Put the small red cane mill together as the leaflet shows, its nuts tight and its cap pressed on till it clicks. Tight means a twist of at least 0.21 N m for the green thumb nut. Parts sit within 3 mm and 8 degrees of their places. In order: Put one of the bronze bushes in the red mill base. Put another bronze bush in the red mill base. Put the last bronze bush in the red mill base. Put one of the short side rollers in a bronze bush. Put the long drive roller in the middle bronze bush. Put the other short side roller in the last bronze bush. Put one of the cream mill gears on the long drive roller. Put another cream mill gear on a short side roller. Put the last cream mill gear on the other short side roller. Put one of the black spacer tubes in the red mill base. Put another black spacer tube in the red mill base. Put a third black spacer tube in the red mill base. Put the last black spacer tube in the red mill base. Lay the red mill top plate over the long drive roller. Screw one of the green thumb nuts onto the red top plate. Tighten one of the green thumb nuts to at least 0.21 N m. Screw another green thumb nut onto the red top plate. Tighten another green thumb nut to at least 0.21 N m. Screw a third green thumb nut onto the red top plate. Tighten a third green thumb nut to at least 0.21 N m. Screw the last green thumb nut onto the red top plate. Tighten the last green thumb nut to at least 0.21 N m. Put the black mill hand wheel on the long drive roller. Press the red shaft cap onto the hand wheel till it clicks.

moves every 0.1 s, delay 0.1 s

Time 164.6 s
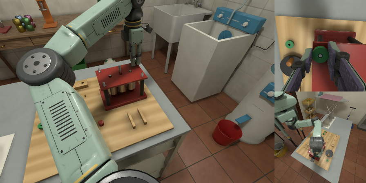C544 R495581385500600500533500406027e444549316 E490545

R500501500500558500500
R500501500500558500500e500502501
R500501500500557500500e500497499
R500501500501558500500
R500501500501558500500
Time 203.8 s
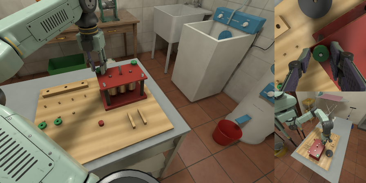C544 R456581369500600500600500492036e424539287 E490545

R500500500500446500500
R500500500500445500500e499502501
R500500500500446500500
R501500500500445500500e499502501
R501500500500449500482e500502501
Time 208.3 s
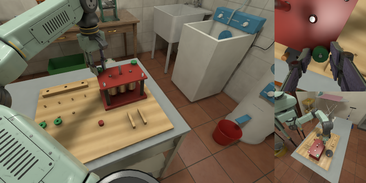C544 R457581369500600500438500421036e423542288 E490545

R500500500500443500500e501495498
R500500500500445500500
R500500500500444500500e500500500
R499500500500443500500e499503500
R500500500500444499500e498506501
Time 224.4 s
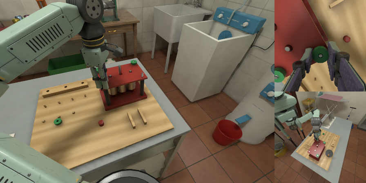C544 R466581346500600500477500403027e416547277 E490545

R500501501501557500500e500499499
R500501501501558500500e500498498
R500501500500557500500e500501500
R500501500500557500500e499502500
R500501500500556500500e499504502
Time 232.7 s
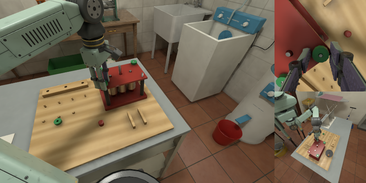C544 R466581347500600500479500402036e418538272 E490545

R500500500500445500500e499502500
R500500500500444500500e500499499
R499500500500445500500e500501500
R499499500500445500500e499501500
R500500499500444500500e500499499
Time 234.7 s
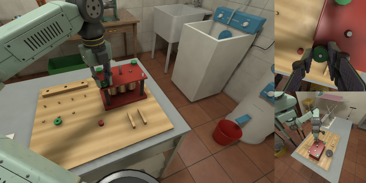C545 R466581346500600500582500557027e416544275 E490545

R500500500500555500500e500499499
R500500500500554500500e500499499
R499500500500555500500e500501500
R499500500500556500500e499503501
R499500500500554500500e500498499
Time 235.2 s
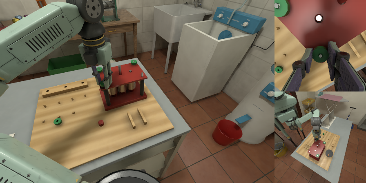C544 R466581346500600500593500463027e416547276 E490545

R499500500500554500500e500502502
R499500500500554500500e500500500
R499500500500556500500e500500500
R499500500500555500500e501497499
R499500500500555500500e500502501
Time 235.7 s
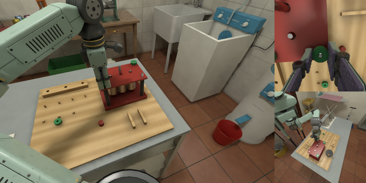C544 R466581346500600500520500402027e415547276 E490545

R499500500500554500500e500501501
R500500500500555500500e501498500
R500501500500556500500e501498500
R500501500500555500500e501496498
R500501500500555500500e500502502
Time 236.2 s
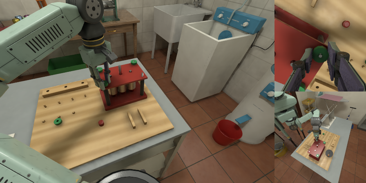C544 R466581346500600500430500429027e415547276 E490545

R500501500500555500500e500500500
R500501500500556500500e499505503
R500501500500555500500e499504502
R500501500500552500500e499504502
R500501500500534500500
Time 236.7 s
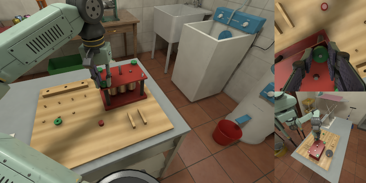C544 R466581346500600500402500519027e415548277 E490545

hold
hold
hold
R501500500500501500515
R501500500500498500509
R500500501500479500500
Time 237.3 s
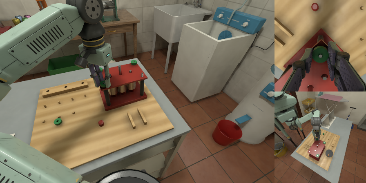C544 R466581346500600500408500539027e415549277 E490545

R500500501500457500500e504481489
R500500500500445500500
R500500500500444500500
R500500500500444500500e504487493
R499500500500443500500e502493496
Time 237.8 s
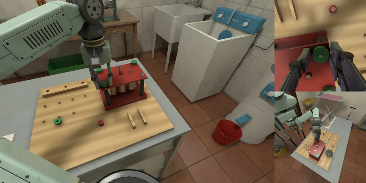C544 R466581346500600500404500471036e417541273 E490545

R499500500500444500500e500499499
R499500501500444500500e500501500
R500500501500444500500e501498499
R500500500500444500500e500500500
R500499500500443500500e500499499
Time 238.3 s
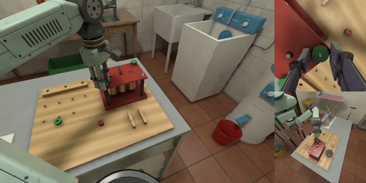C544 R466581346500600500474500403036e418539272 E490545

R500500500500443500500e500500500
R499500500500444500500e500500500
R500500499500443500500e500499499
R500500499500444500500e500501500
R500500500500444500500e499504502
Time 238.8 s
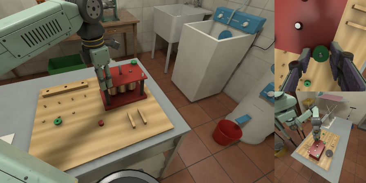C544 R466581346500600500569500428036e418538272 E490545

R500500500500443500500e500501501
R500500500500444500500e500501501
R500500499500444500500e500499499
R500500500500443500500e500499500
R500500500500444500500e500499500
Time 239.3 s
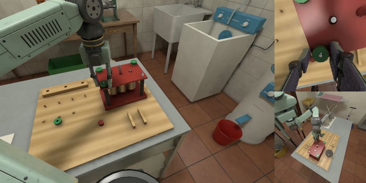C544 R466581346500600500598500520036e418539272 E490545

R500500499500444500500e501498499
R500500499500443500500e500501500
R500500500499443500500e501498500
R501500500500444500500e501499501
R501500500500447500464e501498499
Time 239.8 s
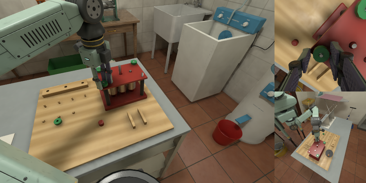C544 R466581346500600500535500594036e418538272 E490545

R500500500500466500500
R499500500500489500500
R500500500500518500500e495512506
R500500499500542500500
R499500500500555500500
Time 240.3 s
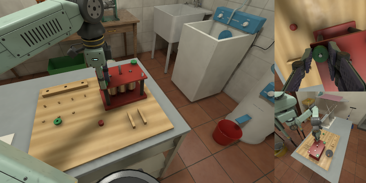C544 R466581346500600500494500600028e418539272 E490545

R499500500500556500500
R499500500500556500500e498510505
R499500500500555500500e500499499
R499500500500555500500e500500500
R499500500500557500500e500501501
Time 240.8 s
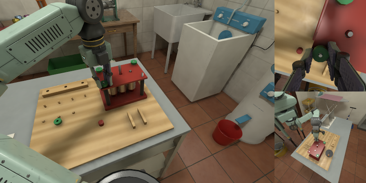C544 R466581346500600500580500560027e415547276 E490545

R499500501500556500500e500502502
R500500501500557500500e501497499
R500500501500556500500e501499501
R500500501500557500500e501498500
R500500501500556500500e500502502
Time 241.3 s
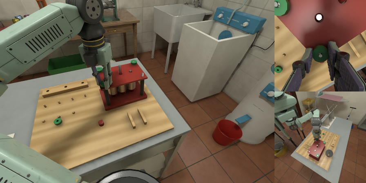C544 R466581346500600500593500463027e415547276 E490545

R500500501500556500500e500501501
R500500501500555500500e500498499
R500500500500557500500e500499500
R501500500500557500500e501497499
R501500500500556500500e500502501
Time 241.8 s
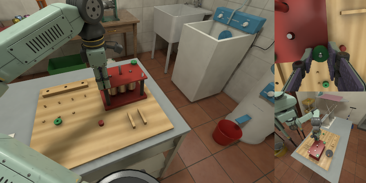C544 R466581346500600500518500402027e415547276 E490545

R501500500500557500500e500500500
R501500500500552500500e499504502
R501500500500534500500
R500500500500513500500
hold
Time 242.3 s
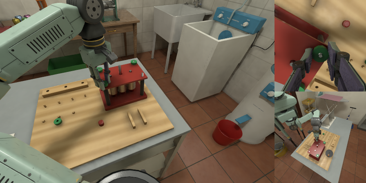C544 R466581346500600500435500424027e415548277 E490545

hold
R501500500500507500500e501494497
R501500500500515500500e502490495
R501500500500519500500
R500500500500519500500
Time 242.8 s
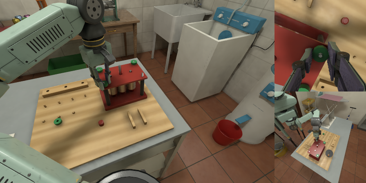C544 R466581346500600500427500432027e416547276 E490545

R500500500500519500500e499505502
R501500499500519500500e500498498
R501500499500519500500e501492495
R501500499500519500500
R500500499500515500500
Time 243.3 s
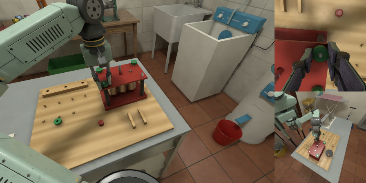C544 R466581346500600500409500459027e416546276 E490545

R500500500500498500500
hold
hold
hold
hold
R500500500500499500515
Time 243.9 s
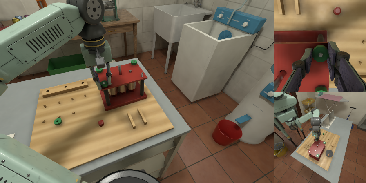C544 R466581347500600501407500464027e416546276 E490545

R500500500500499500511
hold
hold
hold
hold
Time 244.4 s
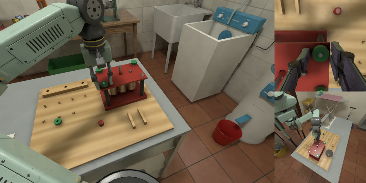C544 R466581347500600500407500463038e416546276 E490545

R500490500
R500481499499499500500
R496479498499495500500
R490486496500488500507
R480493492500475500500
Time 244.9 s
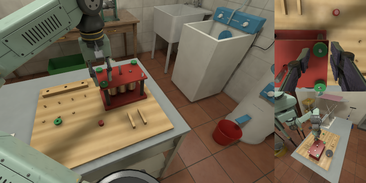C544 R465576346500600500408500461038e417543276 E490545

R472499488500464500500e497489470
R466502486500457500500e497488463
R465503485500455500500e497492465
R464505485500454500500e493504472
R463507485500452500500e493506472
